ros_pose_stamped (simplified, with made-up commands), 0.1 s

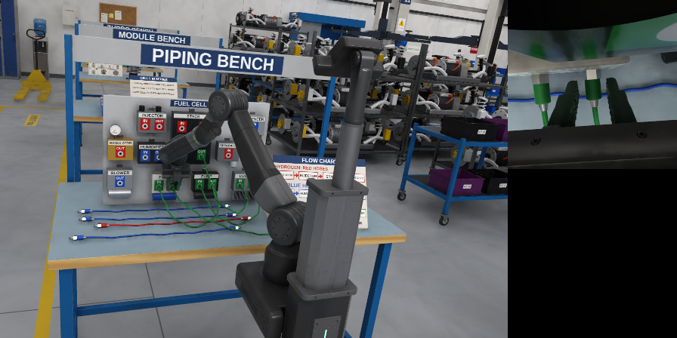R 689 249 96, 40 -1 -92, -1 -100 0, 30. Base. Camera -1044 588 753, 89 -35 -30, -34 -94 11
pose: {position: {x: 0.6893, y: 0.2488, z: 0.0961}, orientation: {x: 0.979, y: -0.002, z: 0.203, w: 0.002}}
gripper: {position: 0.0303}
base: {forward: 0.0000, left: 0.0000, turn_left: 0.000}

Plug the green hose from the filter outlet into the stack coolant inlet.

pose: {position: {x: 0.6767, y: 0.2479, z: 0.1142}, orientation: {x: 0.979, y: -0.011, z: 0.202, w: 0.004}}
base: {forward: 0.0001, left: 0.0000, turn_left: 0.000}
